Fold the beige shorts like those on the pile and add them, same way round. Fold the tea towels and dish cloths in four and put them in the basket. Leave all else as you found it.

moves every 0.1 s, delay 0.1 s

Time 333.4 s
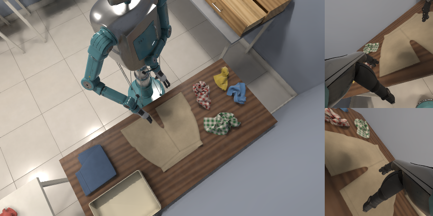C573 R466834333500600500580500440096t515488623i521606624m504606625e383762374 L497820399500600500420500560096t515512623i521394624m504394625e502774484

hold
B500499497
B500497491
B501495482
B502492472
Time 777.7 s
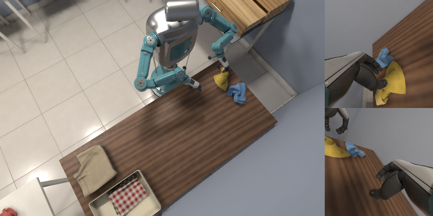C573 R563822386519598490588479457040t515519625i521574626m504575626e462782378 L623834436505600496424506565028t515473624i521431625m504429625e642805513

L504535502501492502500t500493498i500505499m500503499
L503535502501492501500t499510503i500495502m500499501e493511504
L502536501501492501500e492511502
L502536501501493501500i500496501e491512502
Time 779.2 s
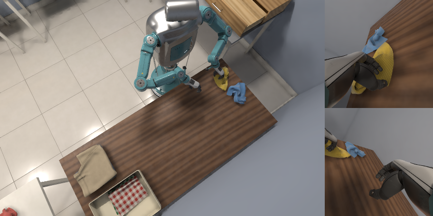C573 R563822387519598490588479457040t515519625i521574626m504575626e462782378 L625868437501600499413501550030t515475625i521431626m504431625e633817517

hold
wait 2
L500501500
L500503500
L499504500
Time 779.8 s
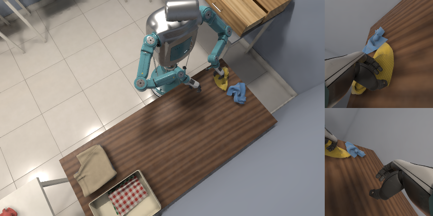C573 R563822387519598490588479457040t515519625i521574626m504575626e462782378 L625867437501600499413501550030t515475625i521431626m504431625e633817517

L499503500
L500504500
Lt501501500
hold
hold
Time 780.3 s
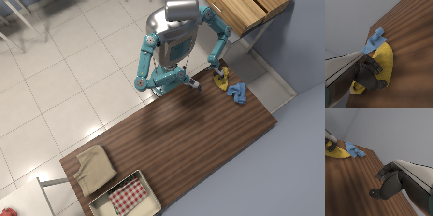C573 R562821387519598490588478457040t515519625i521574626m504575626e462782378 L625868437501600499413501550030t514476624i521431626m504431625e633817517

hold
Lt501497500i500504500m500503500
Lt501495500i500506500m500505500
L500503501m500505500
Lt501494500i500506500m500505500
Lt501495500i500506500m500505500
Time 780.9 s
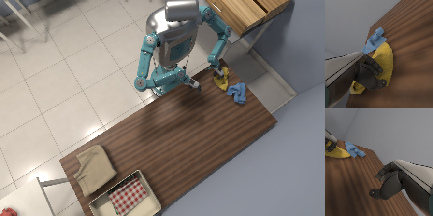C573 R562822387519598490588479457040t515519625i521574626m504575626e462782378 L625868437501600499413501550022t514473625i521436626m504435625e633817517

Lt501495500i500506500m500505500
Lt500494500i500507500m500505500
Lt500494500i500507500m500505500
Lt500494500i500507500m500505500
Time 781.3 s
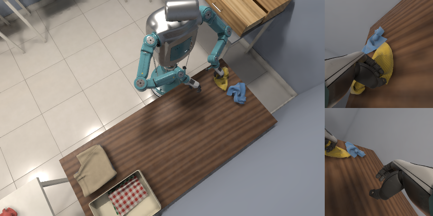C573 R562821387519598490588478457040t515519625i521574626m504575626e462782378 L625868437501600499413502550011t515468625i521442626m504441625e633817517

Lt500494500i500508499m500505500
Lt500494500i500508498m500506500
Lt500494500m500506500
Lt500498499m500506499
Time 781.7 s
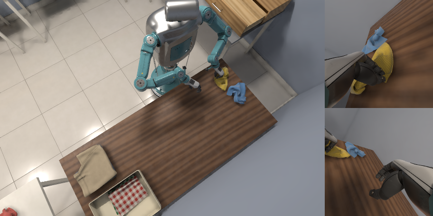C573 R562821387519598490588478457040t515519625i521574626m504575626e462782378 L625868437501600499413502550000t515463625i522448626m504447626e633817517

Lt500495499i499504499m500502499
Lt502483494i498512496m500505497
Lt503471488i497519491m501508495
Lt505463482i497524488m501511493
Lm501511494
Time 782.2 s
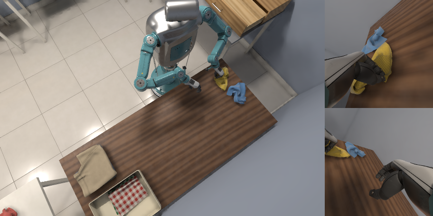C573 R562821387519598490588478457040t515519625i521574626m504575626e462782378 L625868437501600499413501550000t515461625i522451625m504449625e633817517

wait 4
L501504501
hold
hold
hold
L501503501
hold
hold
hold
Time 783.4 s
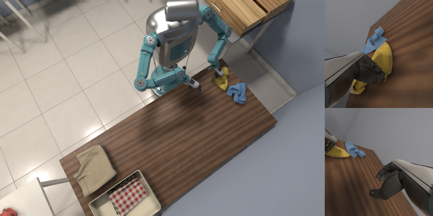C573 R562821387519598490588478457040t515519625i521574626m504575626e462782378 L625868437501600499413501550000t515460625i522451625m504450625e633817517

L500496499499501498500
L500487498498502496500
L499477495497503494500
L499471495496504494500
L498470494496505494500
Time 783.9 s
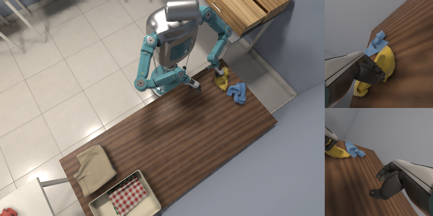C573 R563821387519598490588479457040t515519625i521574626m504575626e462782378 L625863436506600496415507552000t514459625i522451625m504450625e633816517

L499470494496505493500
L499469494496504493500e506492494
L498471495496504494500e507492494
L499476496496504495500
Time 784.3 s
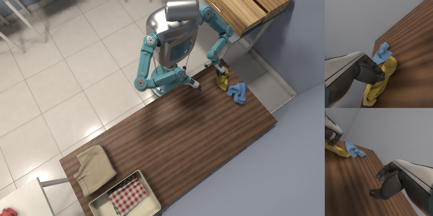C573 R563821386519598490588479457040t515519625i521574626m504575626e462782378 L624850433515598490420518557000t514459625i521451625m504450625e636814515

L499483497498503496500
L500491498499501498500
L499497499
hold
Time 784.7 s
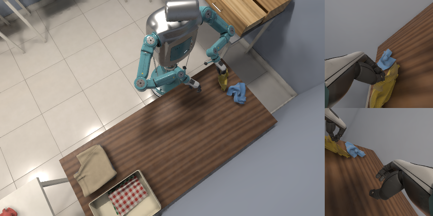C573 R563821387519598490588479457040t515519625i521574626m504575626e462782378 L624842432520597485423525559000t514459625i521452625m504450625e637812513

L500500500
R500500500501500500500 L500499500
R498500497504500498500 L500491498498501498500
R495500493508500496500 L500482496497503497500
R493500491513499494500 L499472494496505496500
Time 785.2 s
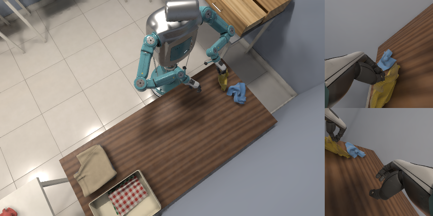C573 R562821386520598493588479457040t515519625i521574626m504575626e461782378 L624841431521597484424526559000t514459625i521452625m504450625e637812513

R492499490516499493500 L499466493494506495500
R493498489517499492500 L499463491494506494500e507488493
R493498489517500491500 L498463491494505494500e507487490
R494498489518500491500 L497463490494505494500
